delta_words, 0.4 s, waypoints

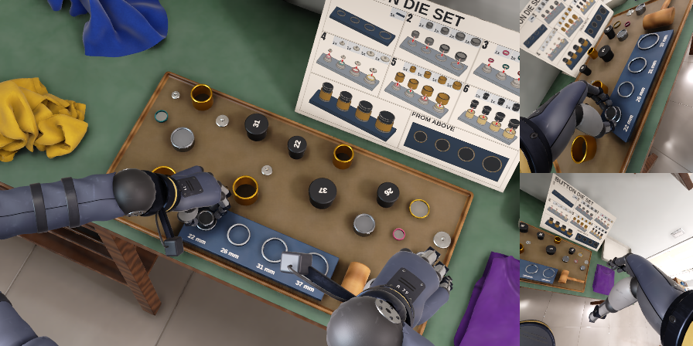R 155 925 244, 0 100 0, 65 0 76, 96, tips 15 -12 123, 21 106 124, 4 106 125, -13 107 122, -28 104 102. L -101 1275 486, 0 100 0, -87 0 -49, 29, tips 15 -24 124, 23 -67 126, 5 -67 125, -10 -43 56, -22 -42 51. Camera 1321, 0 91 41, 100 0 0

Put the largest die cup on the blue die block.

R right 0 L left 37 up 18 away 120 cw 7 open 26t501512500i500485500m501486500r500502509l501502507
